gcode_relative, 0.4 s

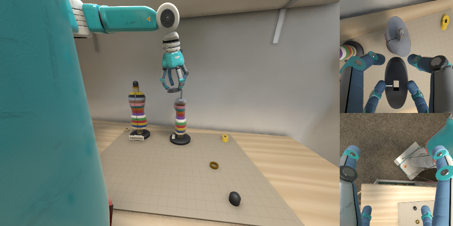R 312 -221 511, -28 -20 -94, -9 98 -19, 126, tips 0 -73 123, 72 0 123, 0 72 123, -72 0 123. L 422 463 296, 28 18 -94, 94 -23 24, 51, tips 0 31 123, 31 0 123, 0 -33 123, -33 0 123. Base. Head 56 18. Camera 129 77 334, 54 78 -31, 82 -57 0

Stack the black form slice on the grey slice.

T1 G91 G1 X0.4 Y0.0 Z-0.1
T2 G91 G1 X31.3 Y-1.6 Z27.7 A0.3 B0.2 C15.0 S36.0
T2 M100 (middle) 0.0 1.1 -0.1
T2 M100 (ring) 1.0 0.0 -0.1
